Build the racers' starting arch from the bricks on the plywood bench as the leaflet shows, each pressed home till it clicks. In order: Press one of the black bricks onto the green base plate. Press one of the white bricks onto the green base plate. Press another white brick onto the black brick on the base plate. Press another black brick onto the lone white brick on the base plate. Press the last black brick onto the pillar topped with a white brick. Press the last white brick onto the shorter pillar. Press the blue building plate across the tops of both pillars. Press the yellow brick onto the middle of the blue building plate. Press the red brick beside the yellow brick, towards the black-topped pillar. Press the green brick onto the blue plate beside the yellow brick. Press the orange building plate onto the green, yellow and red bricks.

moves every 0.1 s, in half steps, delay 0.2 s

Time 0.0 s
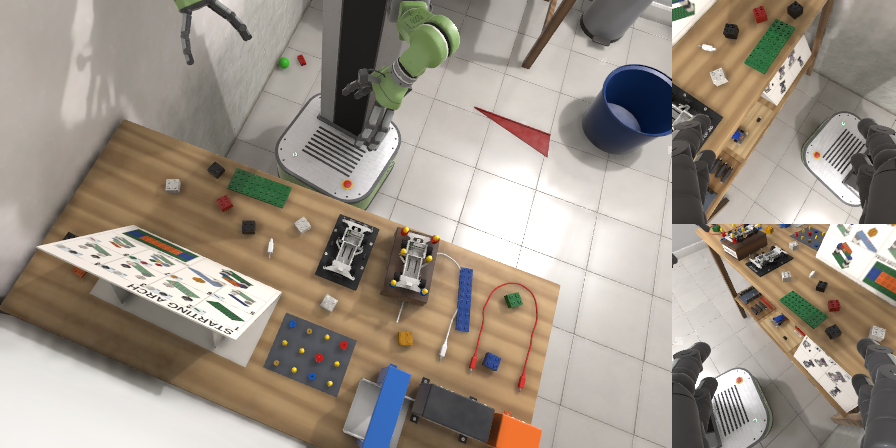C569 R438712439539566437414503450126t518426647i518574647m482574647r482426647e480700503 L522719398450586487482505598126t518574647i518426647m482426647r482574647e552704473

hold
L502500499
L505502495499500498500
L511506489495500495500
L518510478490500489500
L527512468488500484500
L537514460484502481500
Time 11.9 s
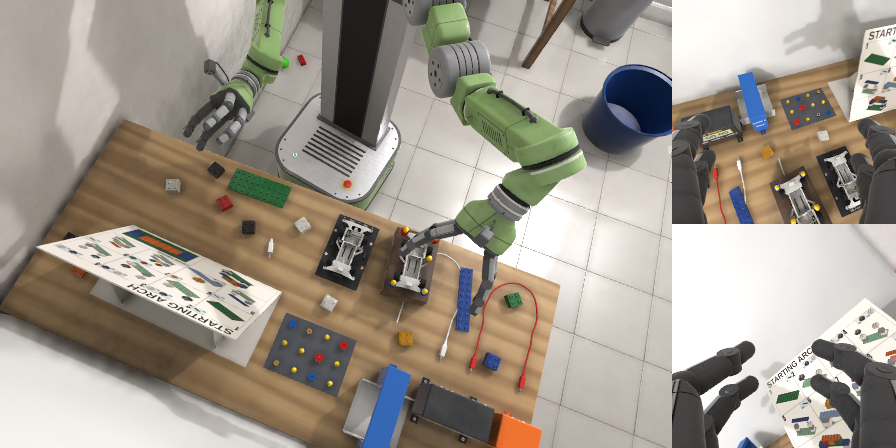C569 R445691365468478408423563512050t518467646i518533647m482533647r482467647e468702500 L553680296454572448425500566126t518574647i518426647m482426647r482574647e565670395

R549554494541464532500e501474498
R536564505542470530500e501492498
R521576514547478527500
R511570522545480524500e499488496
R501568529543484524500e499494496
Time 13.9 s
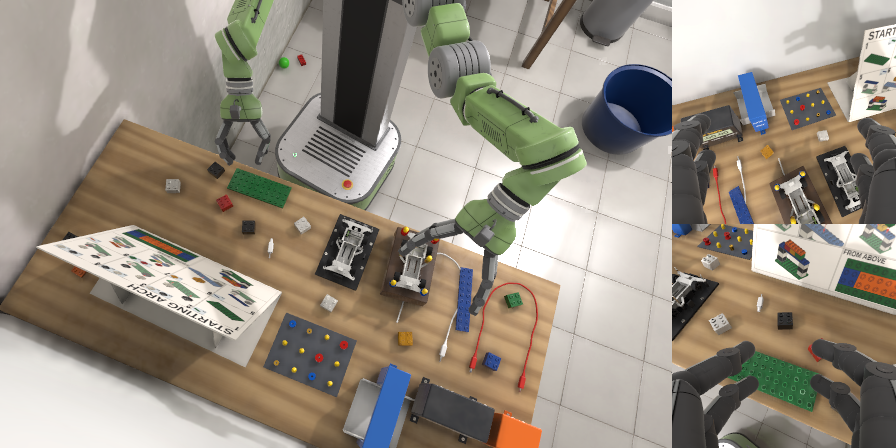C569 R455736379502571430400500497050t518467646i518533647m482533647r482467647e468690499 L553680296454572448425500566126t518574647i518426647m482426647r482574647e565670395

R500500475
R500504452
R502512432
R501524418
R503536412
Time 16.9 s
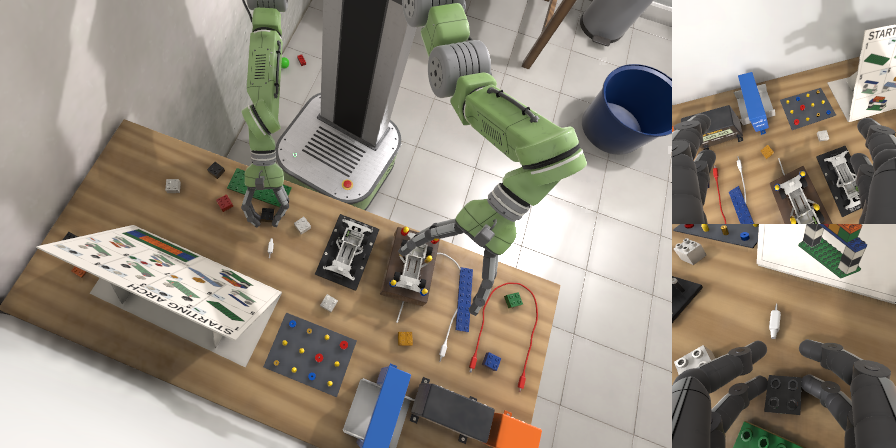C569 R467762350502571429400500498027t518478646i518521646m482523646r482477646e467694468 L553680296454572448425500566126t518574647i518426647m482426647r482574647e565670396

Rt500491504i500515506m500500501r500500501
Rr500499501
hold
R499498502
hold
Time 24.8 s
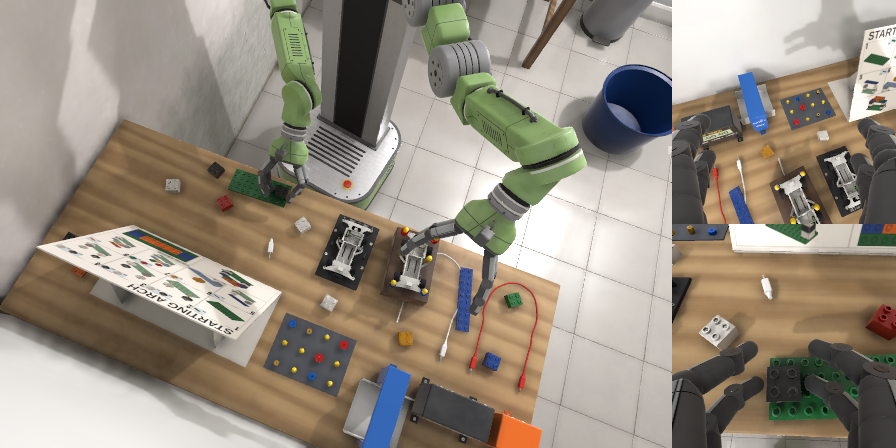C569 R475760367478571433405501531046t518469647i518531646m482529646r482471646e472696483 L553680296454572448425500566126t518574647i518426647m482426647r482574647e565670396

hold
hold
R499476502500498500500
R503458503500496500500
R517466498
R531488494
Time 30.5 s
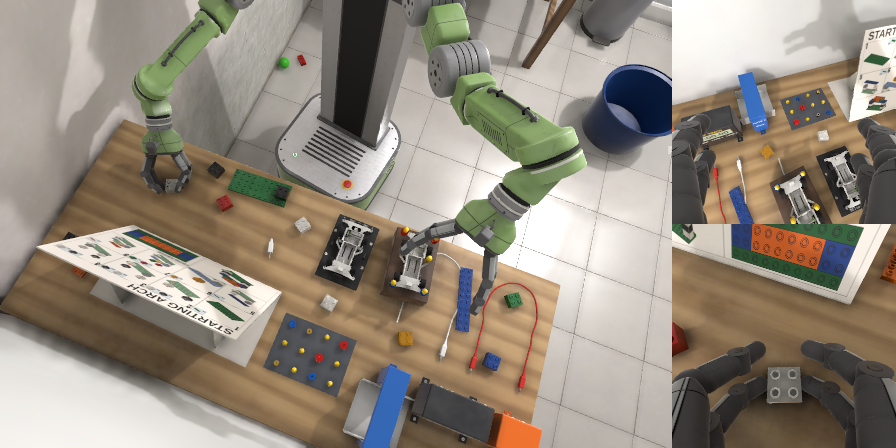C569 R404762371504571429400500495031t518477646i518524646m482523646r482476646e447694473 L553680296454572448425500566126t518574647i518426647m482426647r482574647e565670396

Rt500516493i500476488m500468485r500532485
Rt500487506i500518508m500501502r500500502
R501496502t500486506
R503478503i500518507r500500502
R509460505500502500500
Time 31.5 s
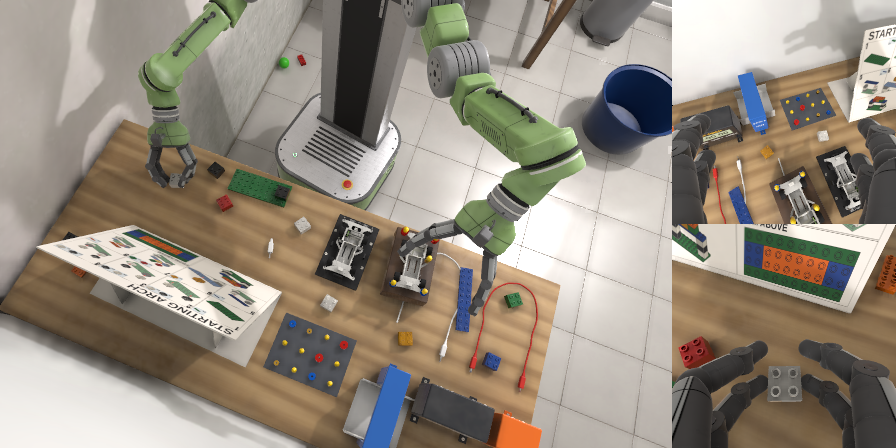C569 R411753372499571430400500501027t518478646i518521646m482523648r482477648e455693479 L553680296454572448425500566126t518574647i518426647m482426647r482574647e565670396

R607504516498528499500
R591514514499524498500m500496498
R572524511499518498500r500503498
R543534509500512500500m500496499r500504498
R519534505500506500500
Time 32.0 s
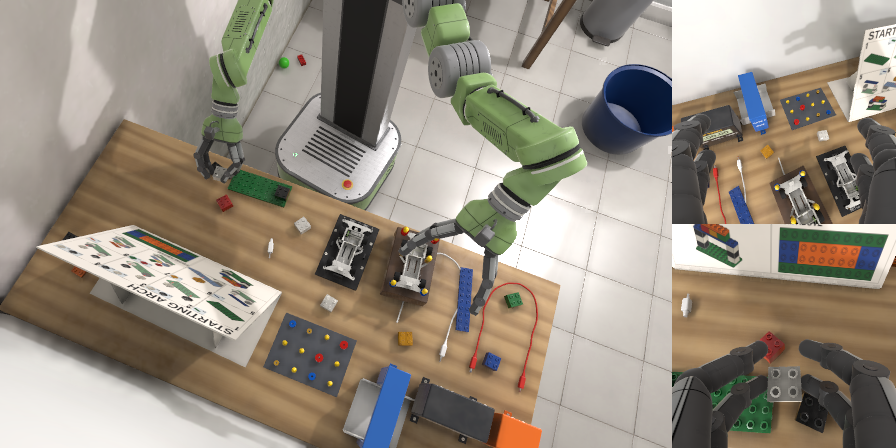C569 R438752376482571432403500525027t518479646i518521646m482522647r482478647e467694493 L553680296454572448425500566126t518574647i518426647m482426647r482574647e565670395

R506520502
Rr500504499
Rm500495499r500505499
hold
hold
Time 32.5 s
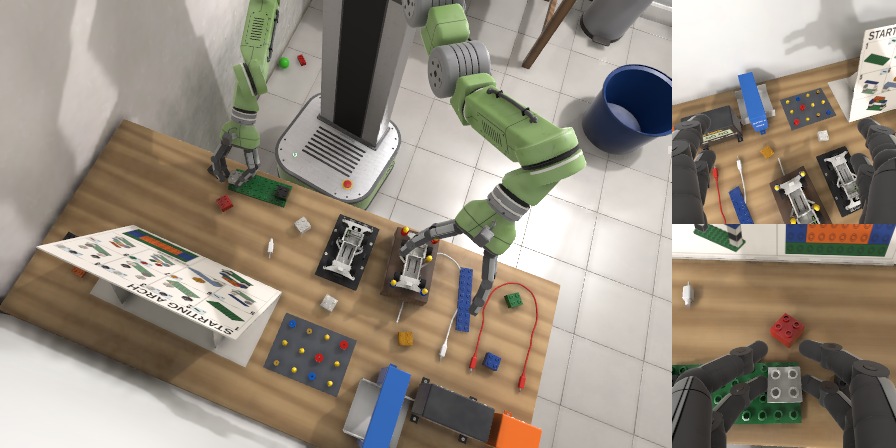C569 R444758376478571433405500531027t518479646i518521646m482522647r482478646e467695493 L553680296454572448425500566126t518574647i518426647m482426647r482574647e565670395

R499502504
R500506506m500495499
R500508506m500494499
R499506504r500506499
hold
R498502501
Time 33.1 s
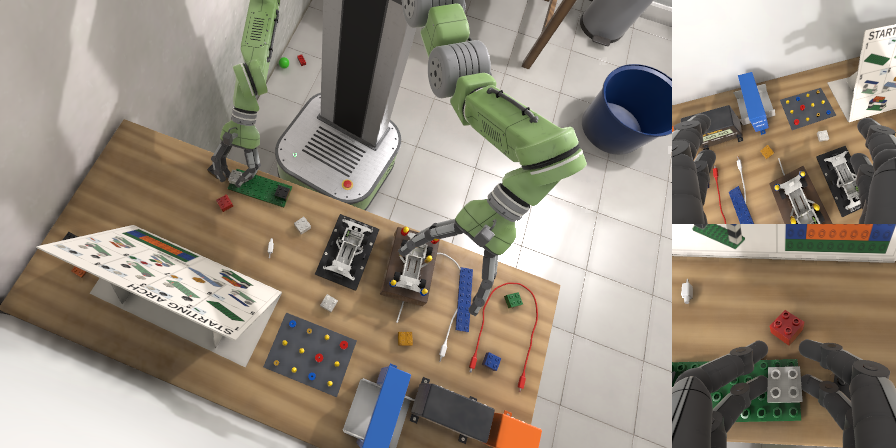C569 R445759377478571433405500531027t518479646i518521646m482522647r482478646e467696493 L553680296454572448425500566126t518574647i518426647m482426647r482574647e565670395

R499502502m500494498
R502500501
R503500505r500507499
R500502506t500497500i500503500m500497498r500503499
Rt500491500i500509500m500504498r500496499
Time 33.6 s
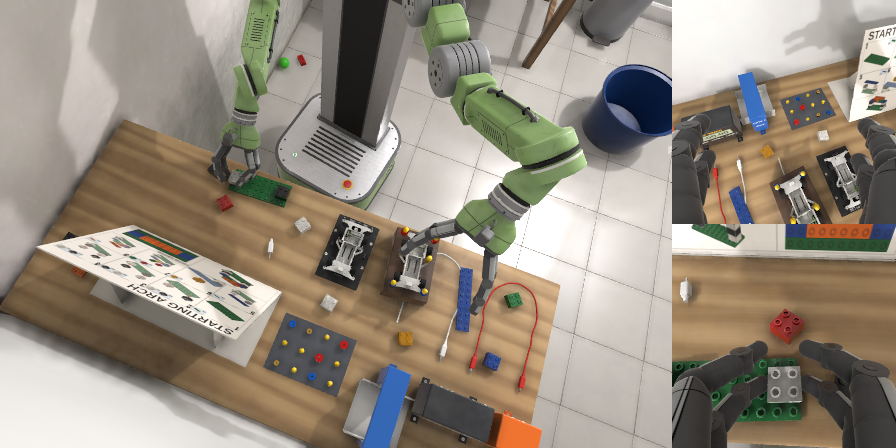C569 R445760377478571433405500531027t518479646i518521646m482522647r482478647e467696493 L553680296454572448425500566126t518574647i518426647m482426647r482574647e565670395

R498504501t500489500i500511500m500509499r500491499
Rm500510499r500490499
R498498499m500508501r500492500
R498498499498500499500
Rr500498501
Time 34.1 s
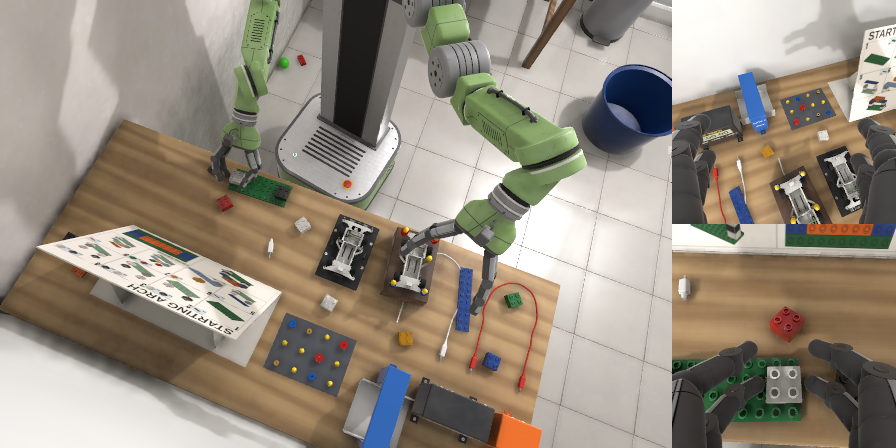C569 R445761377478571433405500531047t518468646i518531647m482529645r482471646e467696493 L553680296454572448425500566126t518574647i518426647m482426647r482574647e565670395

R499498502
hold
R501494502
R499474502
R501458502
R516468500
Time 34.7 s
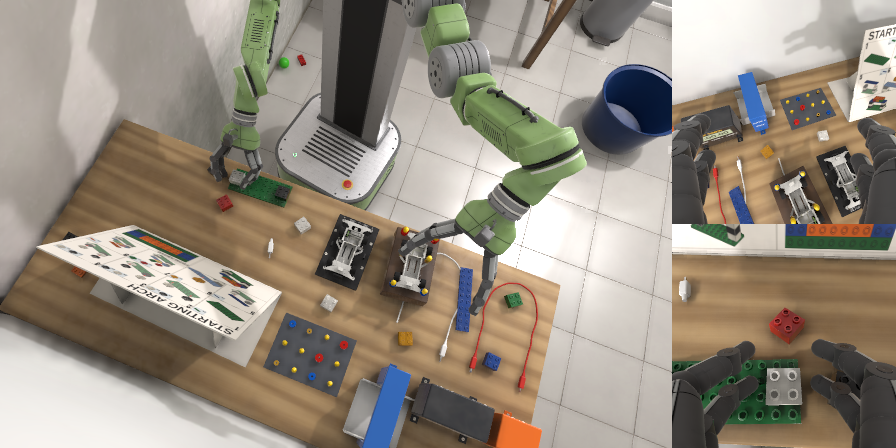C569 R445760377479571432405501531050t518467646i518533646m482533646r482467647e467696493 L553680296454572448425500566126t518574647i518426647m482426647r482574647e565670395

R533486494
R537498493
R533502494
R519508497
R506512500500500500500
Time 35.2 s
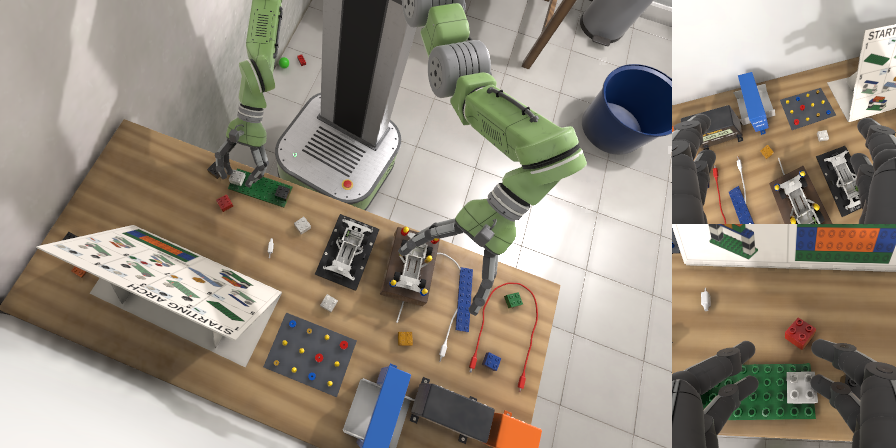C569 R450754376478571432405501531050t518467646i518533646m482533646r482467647e468695494 L553680296454572448425500566126t518574647i518426647m482426647r482574647e565670395

R499514502
R499516502
R499524504
R498530506m500500501
R500530506
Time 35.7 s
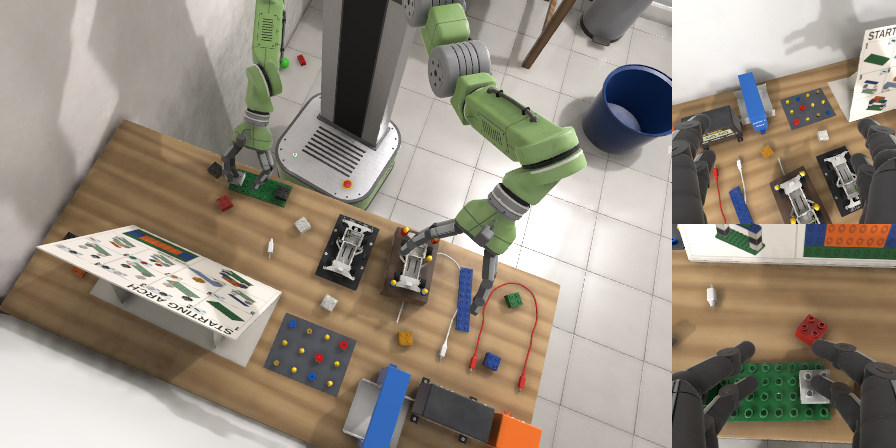C569 R453757374478570432405500531050t518467646i518533646m482533646r482467647e468695492 L553679296454572448425500566126t518574647i518426647m482426647r482574647e565670395

hold
Rm500500503
hold
R498522506
R498506506m500499504
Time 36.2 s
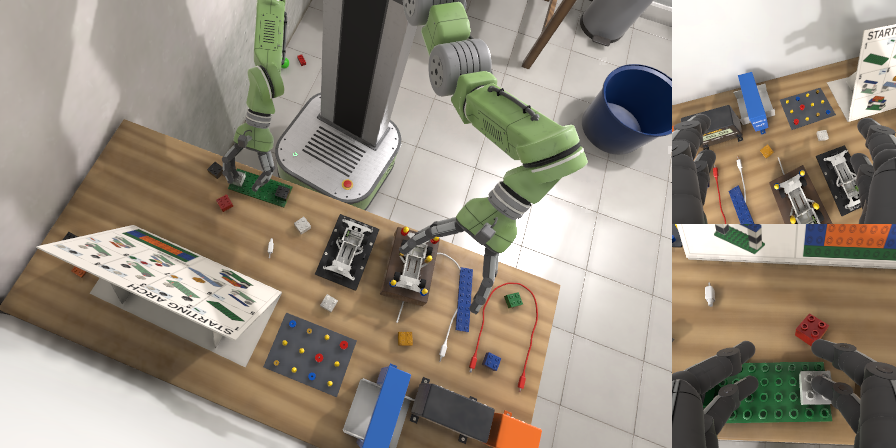C569 R453757374477570432405498531050t518467646i518533646m482534645r482467647e468696491 L553679296454572448425500566126t518574647i518426647m482426647r482574647e565670395

R498490508
R498480506
R499472502
R507466498498496499500m500500498
R514468495500490500500
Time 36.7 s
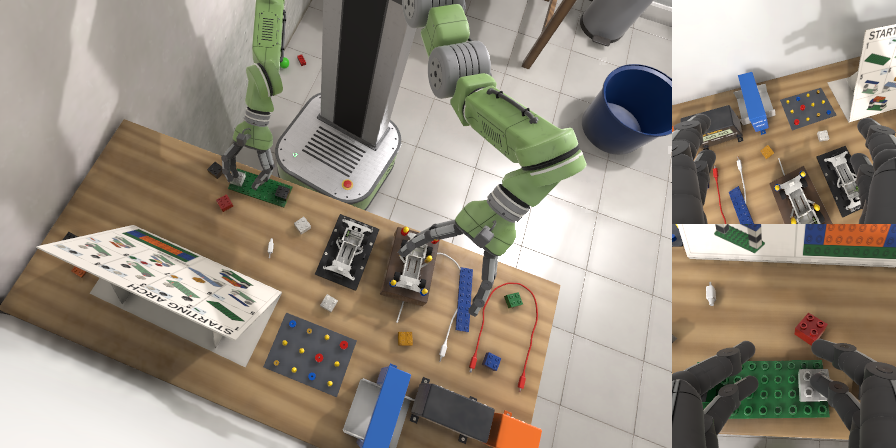C569 R453756375478571433405499531050t518467646i518533646m482533649r482467647e468695493 L553680296454572448425500566126t518574647i518426647m482426647r482574647e565670395

R525474484500480500500
R534484474500472500500
R540492467498468499500
R542498468501466498500
R544498466501466498500
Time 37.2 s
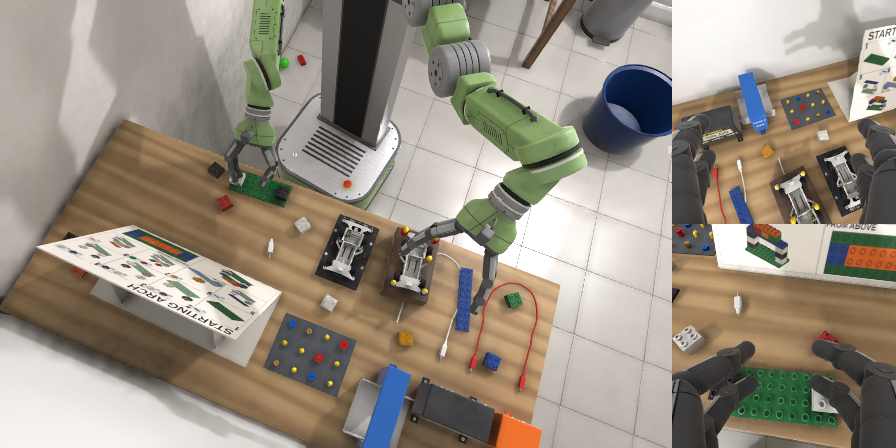C569 R458749371487571430402499518050t518467646i518533646m482533647r482467647e468693491 L553679296454572448425500566126t518574647i518426647m482426647r482574647e565670395

R546498467500466500500
R546498469498464499500
R546498469499464498500
R544500468501464498500
R544498466500464500500
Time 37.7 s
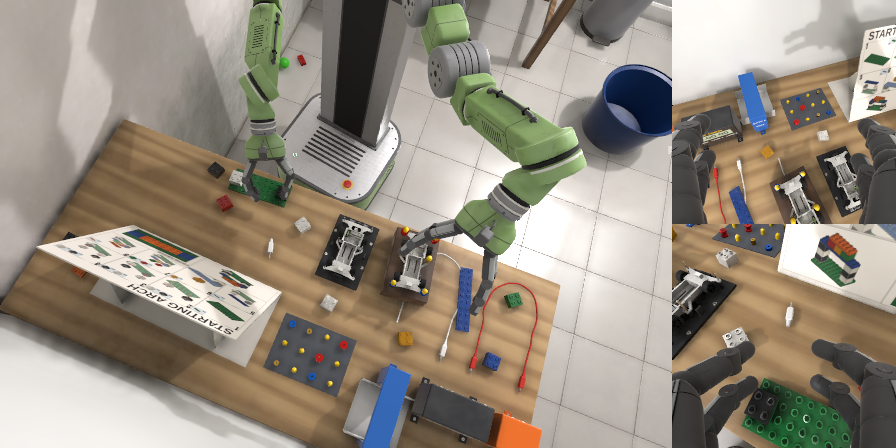C569 R471748361510571430401500486050t518467646i518533646m482533647r482467647e467693482 L553680296454572448425500566126t518574647i518426647m482426647r482574647e565670395

R544498466500466500500
R546498469500466500500
R540502473500468500500
R533506478500474500500
R523512483501480498500
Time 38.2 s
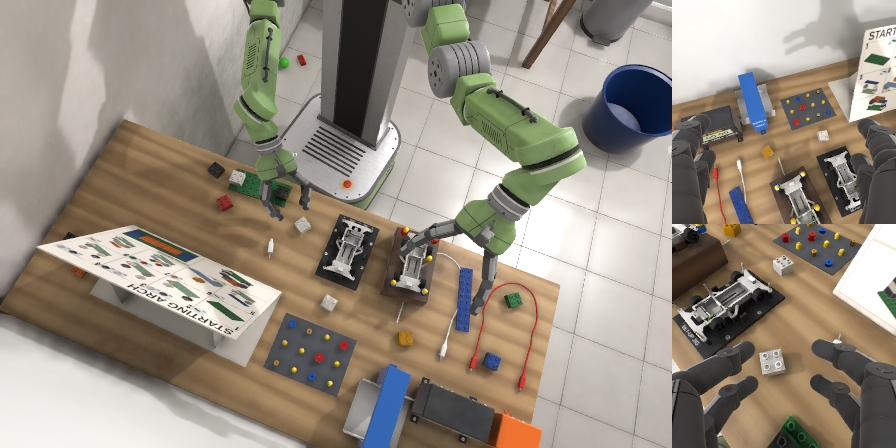C569 R484749352532571437411500455050t518467646i518533646m482533647r482467647e467691468 L553680296454572448425500566126t518574647i518426647m482426647r482574647e565670396

R517512490501486498500
R507508496500494500500
hold
hold
hold
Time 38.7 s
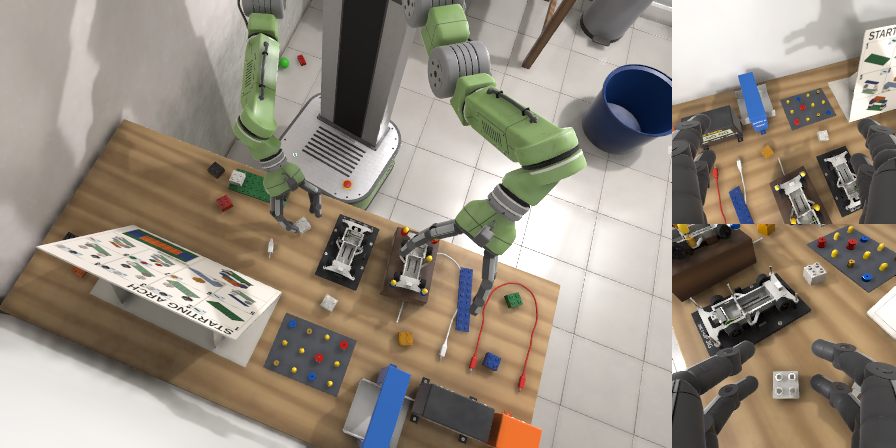C569 R490752347542571443419500441050t518467646i518533646m482533647r482467647e467689458 L553680296454572448425500566126t518574647i518426647m482426647r482574647e565670396

R502514501
R503528497500498500500
R501534496
R500534500t500502500i500497500m500497500r500503500
R499528504t500508500i500492500m500491500r500509500
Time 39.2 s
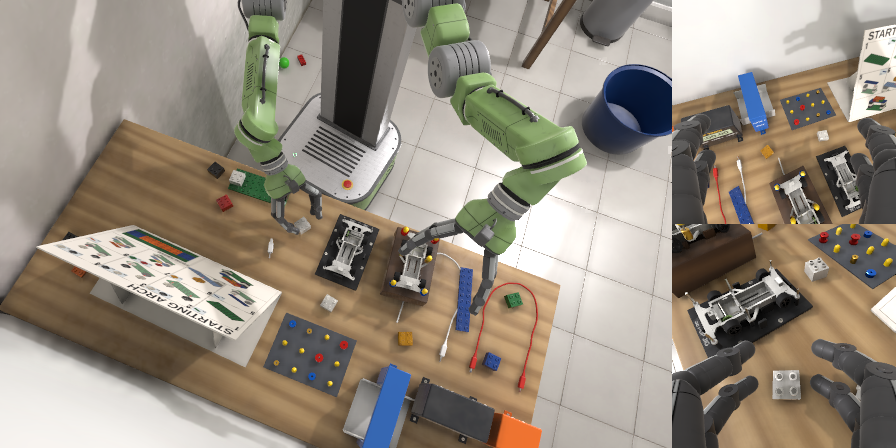C569 R491755347542571443419500441050t518467646i518533646m482533647r482467647e467690457 L553679296454572448425500566126t518574647i518426647m482426647r482574647e565670396

R499518504t500506500i500495500m500495500r500505500
R499512504t500509498i500487497m500487497r500514497
R499506502t500501500i500498500m500498500r500502500
Rt500504500i500496500m500496500r500504500
Rm500502501r500498501
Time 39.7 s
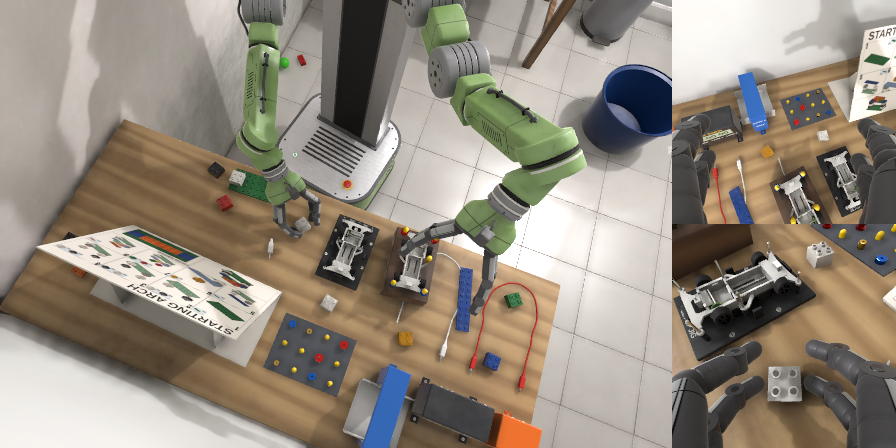C569 R491762346542571443420500440035t518474646i518526646m482525646r482474646e467691454 L553680296454572448425500566126t518574647i518426647m482426647r482574647e565670396

Ri500496500m500495499r500505499
Rt500513495i500480492m500479492r500522492
Rt500523490i500466484m500464483r500536483
Rt500519492i500473487m500467485r500533485
R499496504t500489505i500516507m500500501r500500501
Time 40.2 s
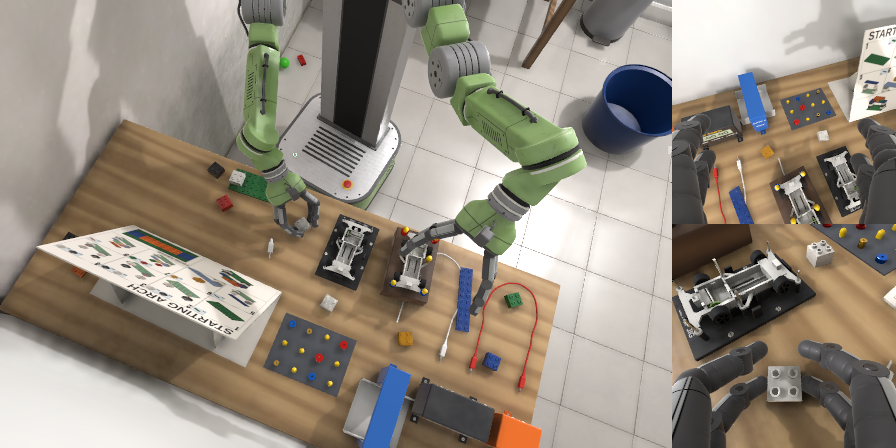C569 R491762346542571443420500441021t518481645i518517645m482522646r482478646e467691454 L553680296454572448425500566126t518574647i518426647m482426647r482574647e565670396

R499478504500502500500r500499501
R496460507500506500500
R492454514500516500500m500499500r500501500
R488458524500526500500r500502500
R484464529498532499500m500498500
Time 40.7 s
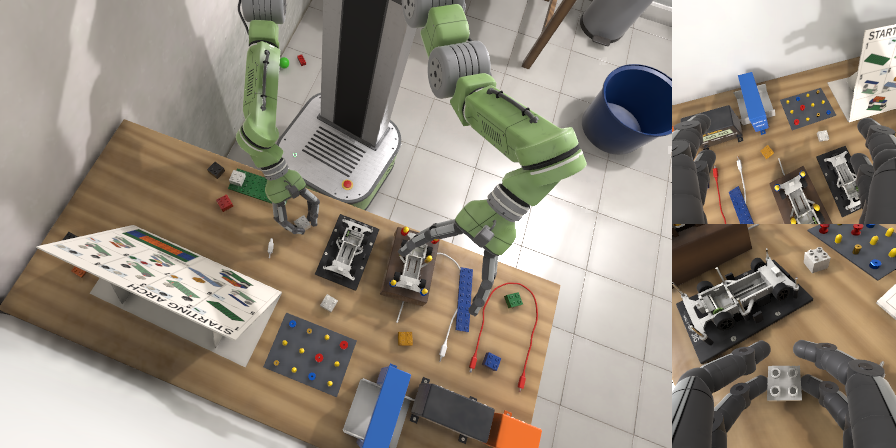C569 R490758346541571443418500442023t518480646i518518646m482522647r482477647e467690456 L553680296454572448425500566126t518574647i518426647m482426647r482574647e565670396

R483472533498536499500r500503500
R481482532500536500500r500503499
R482486530500536500500m500497500
R480492530500538500500m500497499r500503499
R482494530500538500500m500496499r500503499
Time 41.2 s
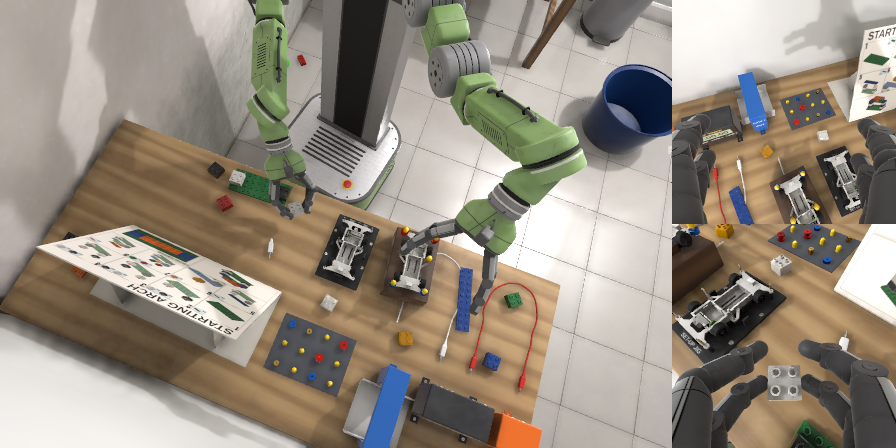C569 R486750353523571433405500468026t518479647i518521647m482523647r482477647e469691471 L553679296454572448425500566126t518574647i518426647m482426647r482574647e565670396

R482496530500536500500
R481498532500536500500r500504499
R481500532500538500500m500496499
R482502530500538500500
R483506526500532500500m500495498
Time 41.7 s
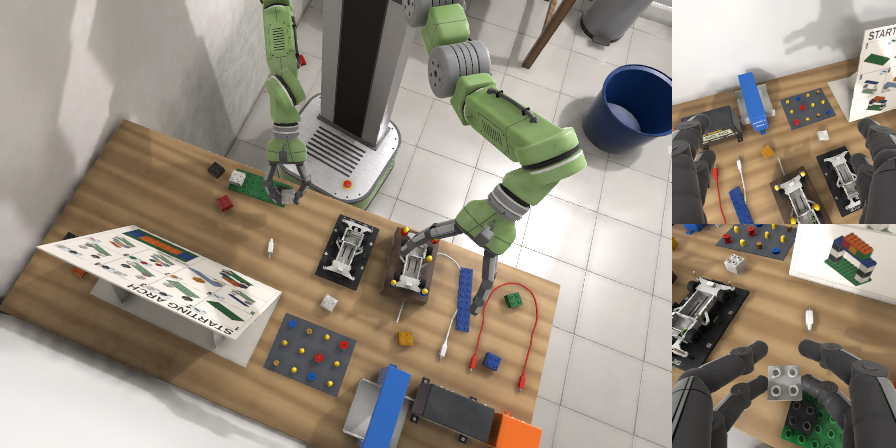C569 R480748361499571430400500502026t518479647i518521647m482523647r482478647e470691481 L553680296454572448425500566126t518574647i518426647m482426647r482574647e565670395

R486510523500526500500
R491518518500520500500r500505498
R495520511500512500500
R497514505
Rm500495499
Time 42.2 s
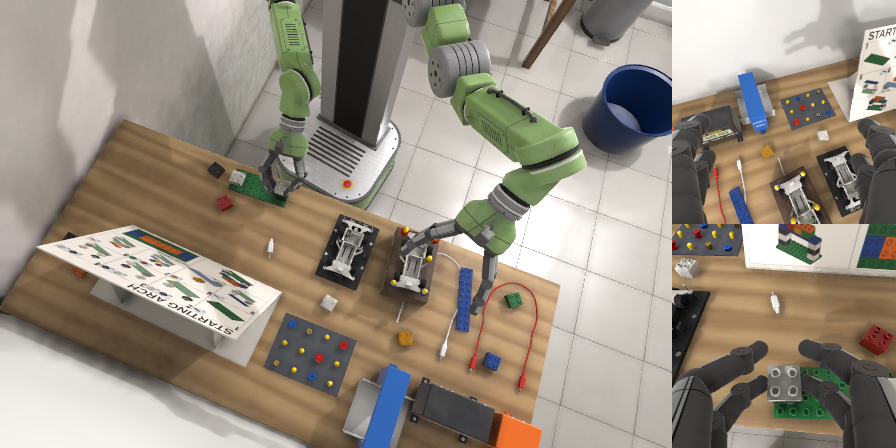C569 R476751367480571432404500528026t518479647i518521647m482522647r482478647e471692484 L553680296454572448425500566126t518574647i518426647m482426647r482574647e565670395

Rr500505499
Rm500494499
R499500504m500494498
R499504502498502499500r500506499
R499508502m500494498
R499508502
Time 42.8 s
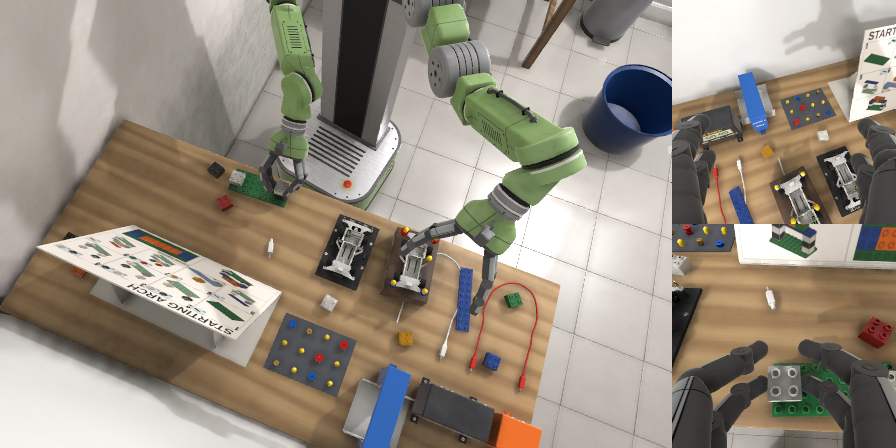C569 R475753368479571433405500530026t518479647i518521647m482522647r482478647e471693483 L553680296454572448425500566126t518574647i518426647m482426647r482574647e565670395

R499506502
R498502501r500507498
hold
R499500502m500494499
R504500501r500507498
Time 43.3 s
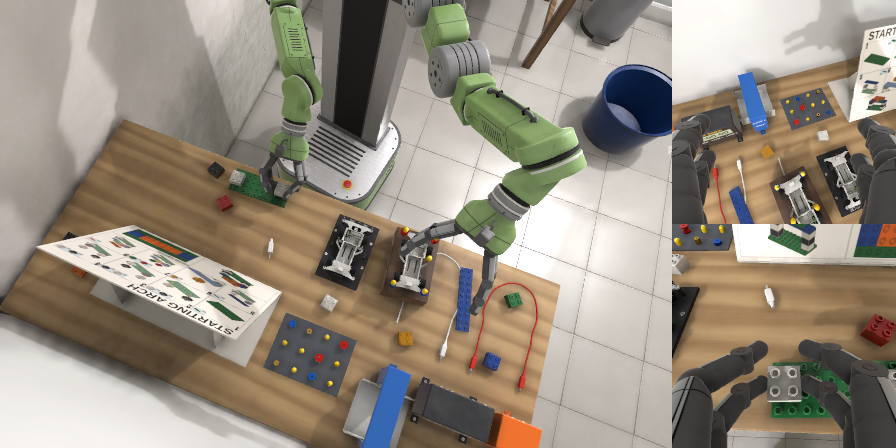C569 R475755367478571433405501531026t518479647i518521647m482522646r482478647e472693483 L553680296454572448425500566126t518574647i518426647m482426647r482574647e565670395

R503500505
R500502506t500497500i500503500m500496499r500504499
Rt500492500i500509500m500503499r500497499
R498504501t500489500i500512500m500508499r500492499
Ri500509500m500509499r500491499
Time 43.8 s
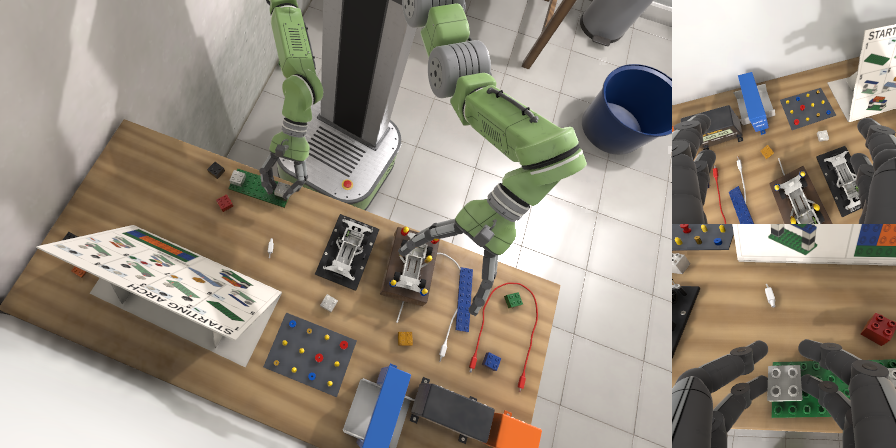C569 R476755368478571433405501531027t518478647i518521647m482522647r482478647e472693483 L553680296454572448425500566126t518574647i518426647m482426647r482574647e565670395

R498498499m500508500r500492500
Rr500495501
Rm500503501r500497501
hold
hold
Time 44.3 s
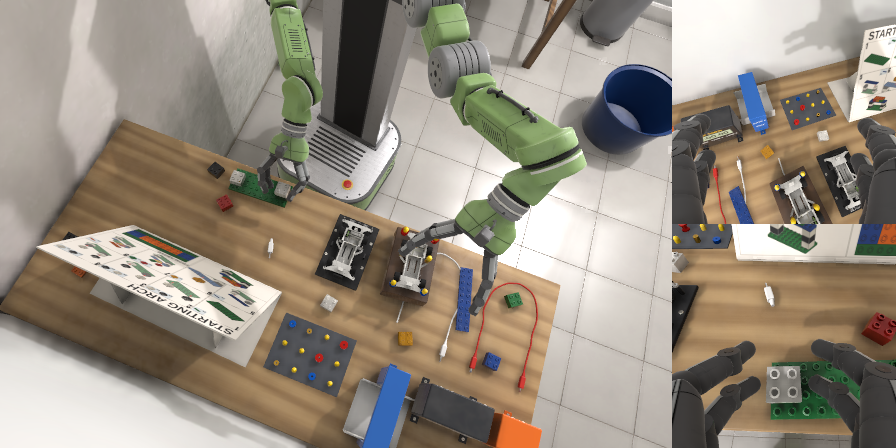C569 R475756367478571433405501531049t518467647i518533647m482532646r482468646e472694483 L553680296454572448425500566126t518574647i518426647m482426647r482574647e565670395

R499476502499500502500
R501458502
R517466498500498500500
R533486494
R536498491
R533504492
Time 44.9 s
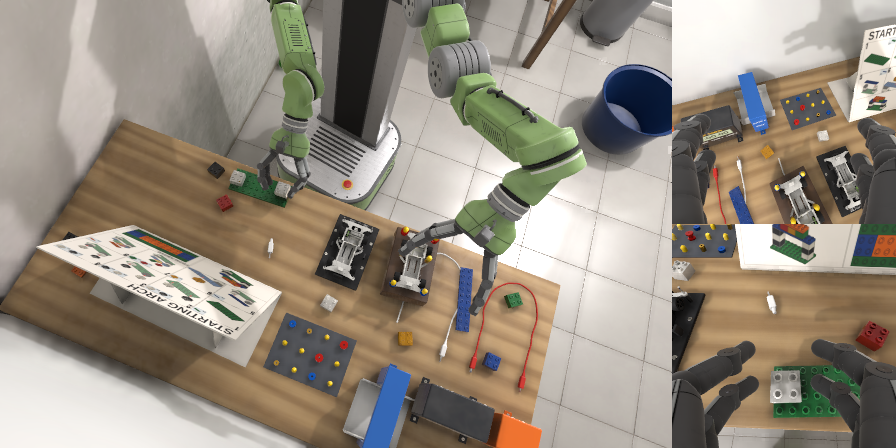C569 R477750367478571433405500531050t518467647i518533647m482533647r482467647e472692483 L553680296454572448425500566126t518574647i518426647m482426647r482574647e565670395

R520506495
R506510502
R499514504
R497518503
R497526503
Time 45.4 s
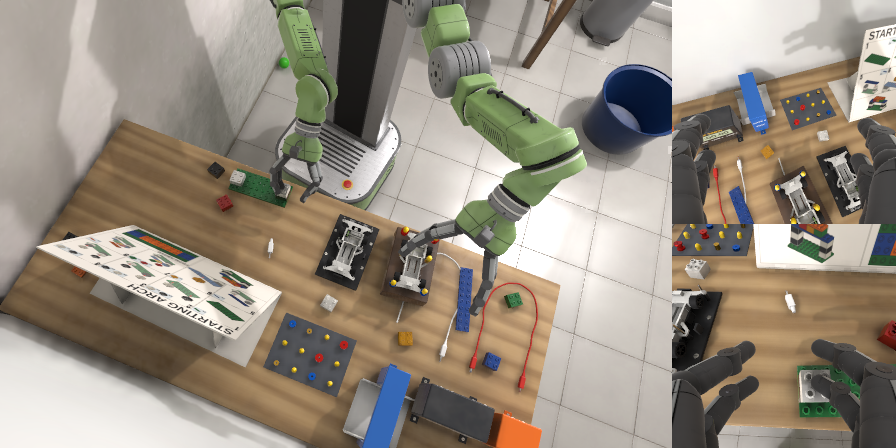C569 R483751365478571433405500530050t518467647i518533647m482533647r482467647e474692480 L553680296454572448425500566126t518574647i518426647m482426647r482574647e565670396

R497530503
R499530504
Rm500499502
hold
hold
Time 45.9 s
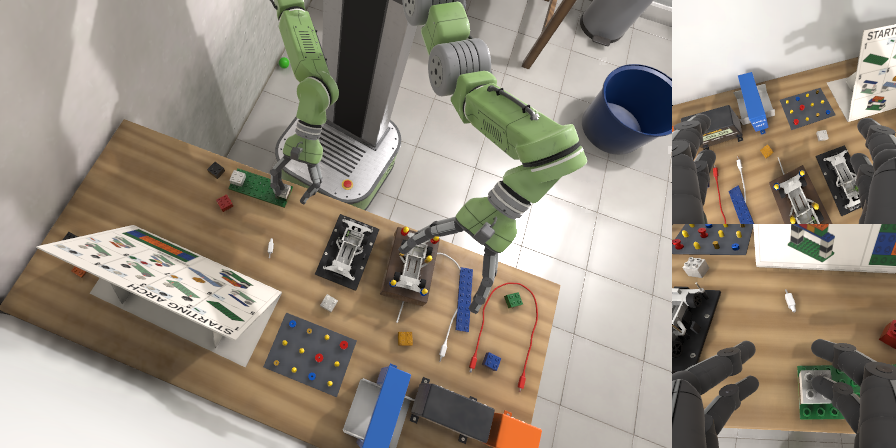C569 R484753364477570432405499531050t518467647i518533647m482534645r482467647e474693478 L553679297454572448425500566126t518574647i518426647m482426647r482574647e565670395

R494508507m500498503
R496490507m500497503
R497480505
R497472503
R492468508499496498500m500501499
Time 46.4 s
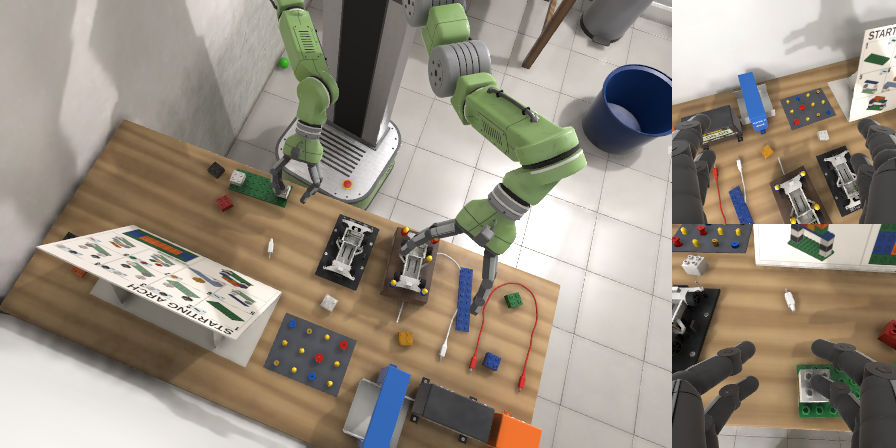C569 R483752365478571433405498530050t518467647i518533647m482533647r482467647e474693479 L553680296454572448425500566126t518574647i518426647m482426647r482574647e565670395

R482472512500488500500
R470480513502480501500
R457492515502474499500
R450498518502468499500
R447500519502466499500
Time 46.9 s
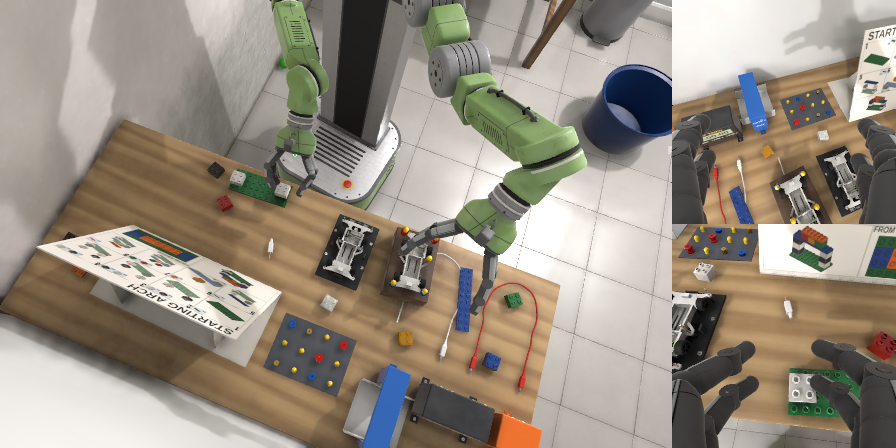C569 R480745366484571432403499522050t518467647i518533647m482533647r482467647e472691484 L553679296454572448425500566126t518574647i518426647m482426647r482574647e565670396

R445498520502464501500
R444500522502464501500
R447498521502464501500
R447498521504464501500
R447498521504462501500
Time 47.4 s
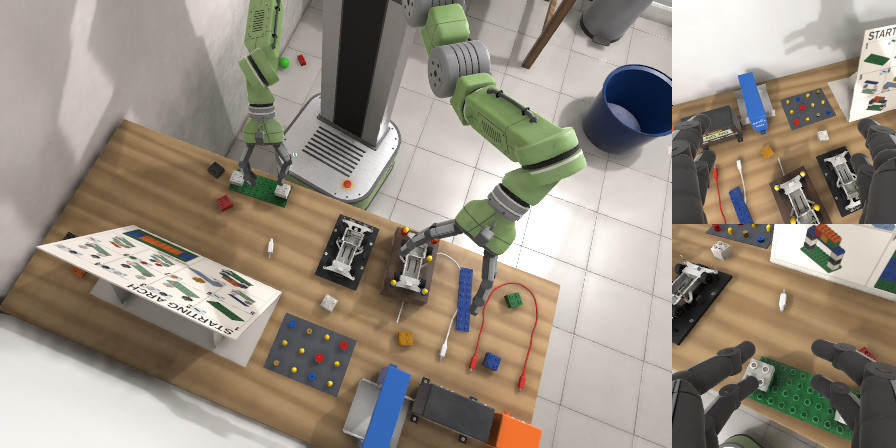C569 R466745371506573432400500491050t518467647i518533647m482533647r482467647e467691490 L553680296454572448425500566126t518574647i518426647m482426647r482574647e565670395

R447500519502462501500
R447500519501464502500
R447500521503464503500
R447498521504464501500
R447498521504464501500
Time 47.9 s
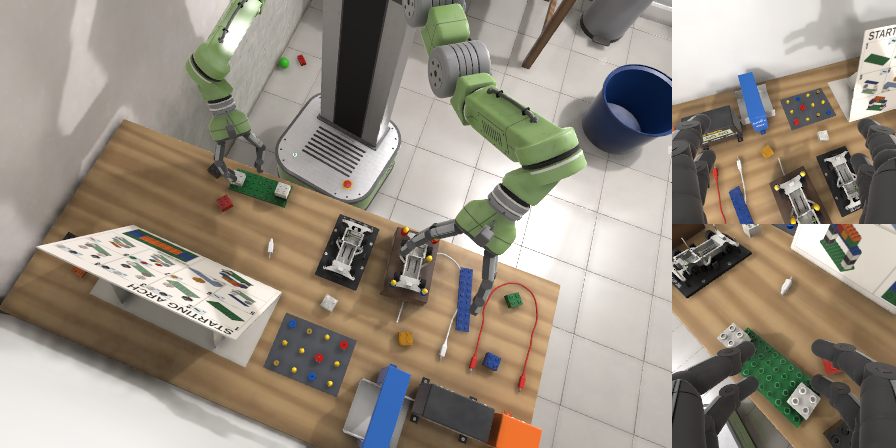C569 R453745376528575440409500458050t518467647i518533647m482533647r482467647e463690486 L553680296454572448425500566126t518574647i518426647m482426647r482574647e565670395

R447504521503466503500
R447512521503466503500
R453518521501468502500
R460522516501474502500
R472522513502482501500
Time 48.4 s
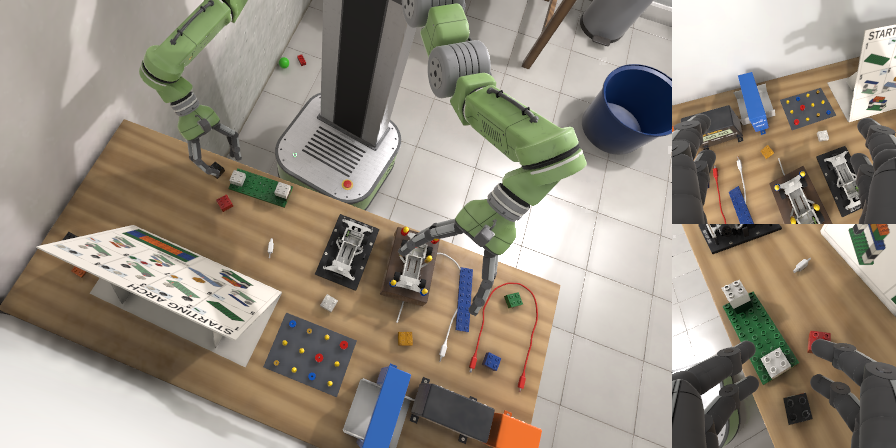C569 R439747382544577454428500431050t518467647i518533647m482533647r482467647e453688475 L553680296454572448425500566126t518574647i518426647m482426647r482574647e565670395

R478518511502486501500
hold
hold
hold
hold
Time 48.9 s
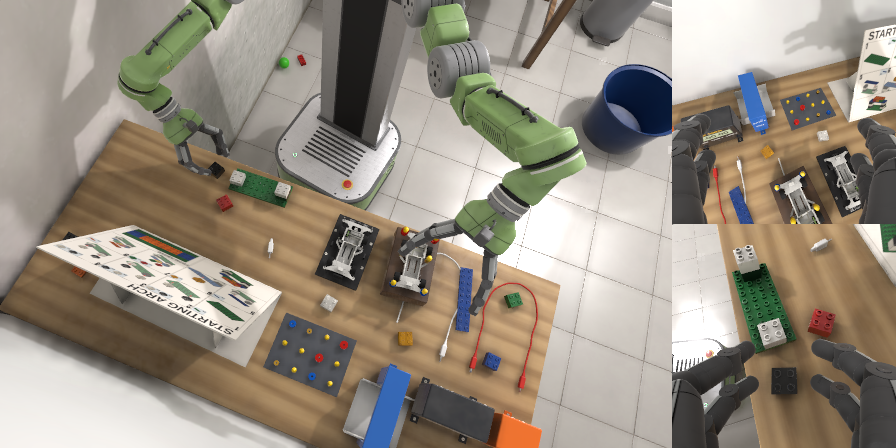C569 R432752385551577462440500420050t518467647i518533647m482533647r482467647e445687469 L553680296454572448425500566126t518574647i518426647m482426647r482574647e565670396

R502514501
R507530498
R506538500
R502536501t500503500i500497500m500497500r500503500
R499528502t500509500i500491500m500491500r500508500
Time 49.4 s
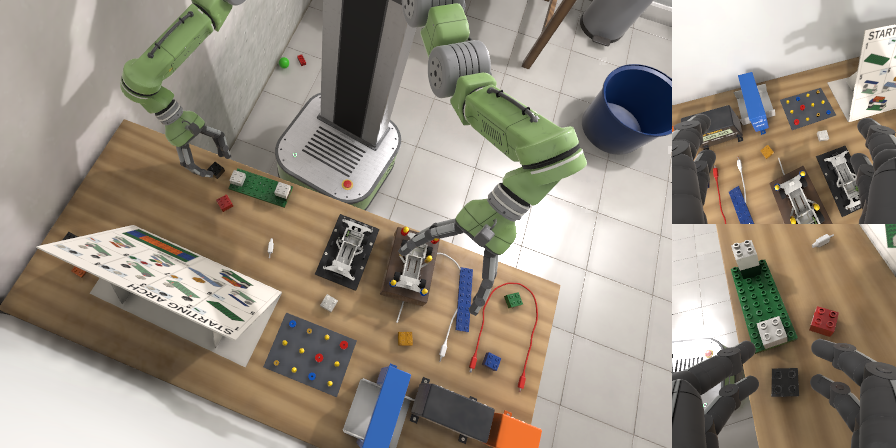C569 R433755384551578462440500420050t518467647i518533647m482533647r482467647e445687468 L553680296454572448425500566126t518574647i518426647m482426647r482574647e565670396

R499520502t500503500i500498500m500498500r500502500
R499512504t500510497i500486496m500485496r500514496
R501508504t500502500i500498500m500497500r500502500
Rt500504500i500496500m500496500r500504500
Rt500500501i500501501m500501501r500499501
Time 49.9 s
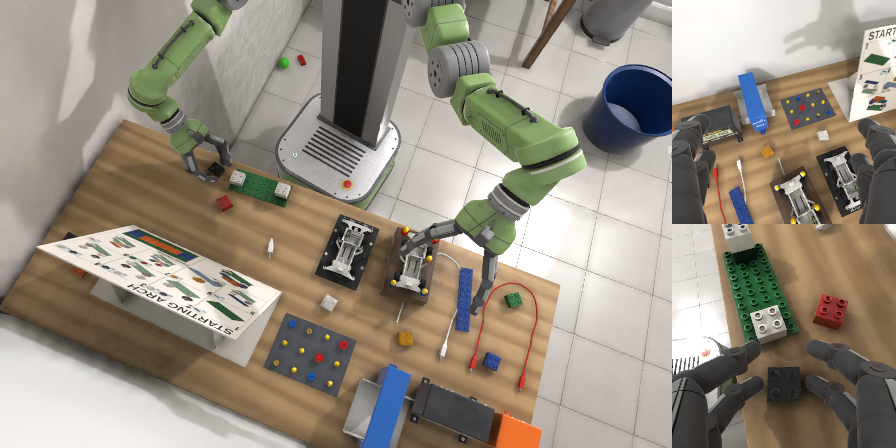C569 R433762384551578463440500420037t518474646i518526646m482527646r482473646e445689467 L553680296454572448425500566126t518574647i518426647m482426647r482574647e565670396

Rt500512496i500481494m500481494r500519494
Rt500524490i500466484m500465484r500534484
Rt500500501i500500501m500498500r500501500
Ri500514506m500501501r500500501
R499496502
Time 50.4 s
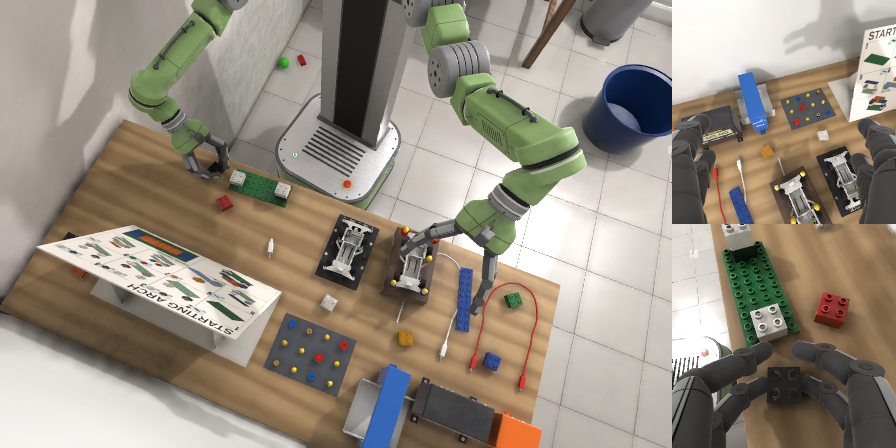C569 R433763384551578462440500420003t518488642i518507641m482521646r482479645e445689467 L553680296454572448425500566126t518574647i518426647m482426647r482574647e565670396

R499480502r500502501
R504464501500496500500
R518450496500488500500t500499500i500501500m500498500r500503500
R532444490500480500500
R544454483500474500500
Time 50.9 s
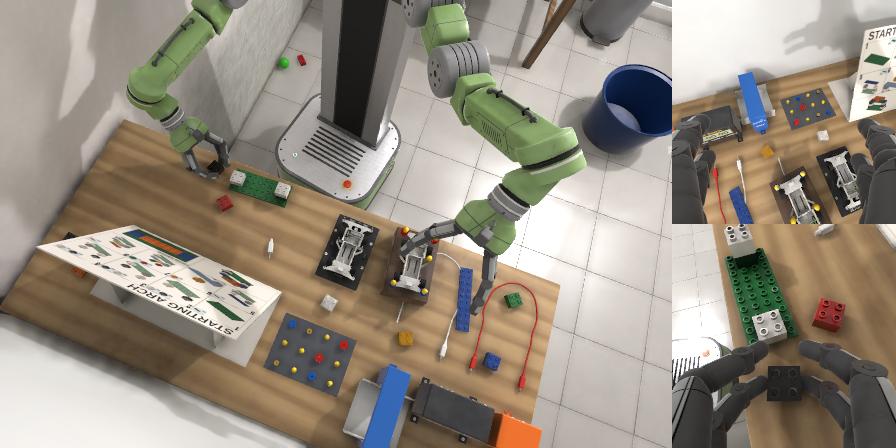C569 R433759384551578463441500419025t518480646i518521647m482523647r482477647e445688467 L553680296454572448425500566126t518574647i518426647m482426647r482574647e565670396

R551472480500470500500m500497499r500503499
R546490481500470500500r500504499
R537506487501476498500m500496499
R522516494501484498500
R513522499500492500500
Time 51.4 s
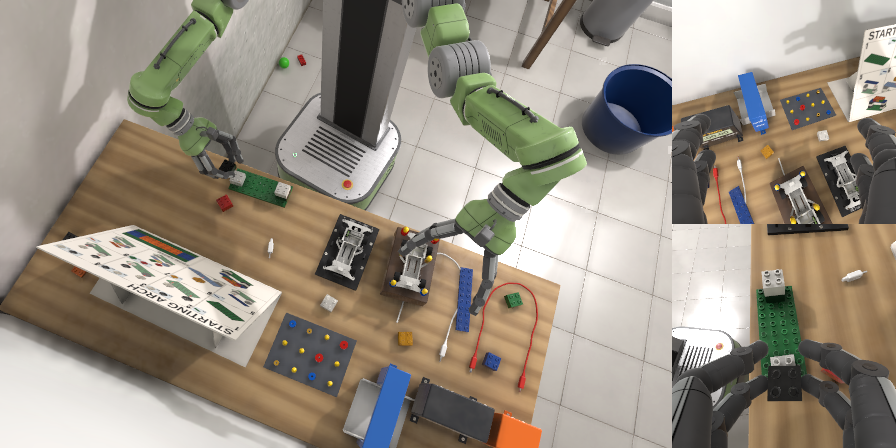C569 R445750380557578476461500408026t518479646i518521647m482523647r482478647e446683460 L553680296454572448425500566126t518574647i518426647m482426647r482574647e565670396

R506516502m500496499r500504499
hold
R499498502498500499500m500495499
Rr500505498
hold
